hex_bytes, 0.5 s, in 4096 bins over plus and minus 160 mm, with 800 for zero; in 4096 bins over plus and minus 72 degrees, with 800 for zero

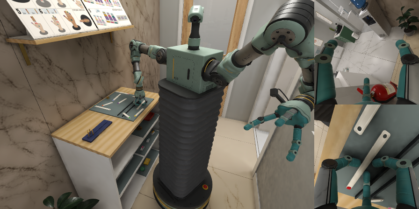R -155 723 1224, 0 100 0, -94 0 34, 31, tips 0 -24 133, 20 12 133, -20 12 133. L 351 340 380, -78 41 -47, -37 30 88, 142, tips 0 82 147, 71 -41 147, -71 -41 147. Base. Camera 732, -1 51 86, 100 1 0

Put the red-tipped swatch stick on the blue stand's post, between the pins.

7FE7FF805800800800DBA80084E7FE7C77E27FE8397E27FD800800800800800800000800800800800800800800800800800800800
